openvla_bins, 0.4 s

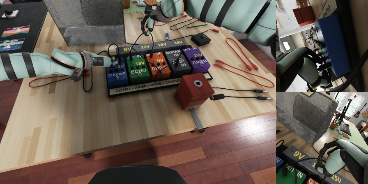R 28 -249 532, -34 55 76, -18 -83 53, 0, tips 16 31 91, 19 42 92, 5 38 53. L -122 -150 561, 15 -43 89, -99 -13 11, 13, tips 14 -21 90, 14 -55 91, 6 -38 54. Base. Head -1 44. Camera 472, 1 -54 -84

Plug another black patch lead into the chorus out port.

128 128 128 128 128 128 1 128 128 128 128 128 128 128 128 128 128 129 125 128 128 128 44 128 125 127 128 129 128 128 128 131 128 128 128 128 128
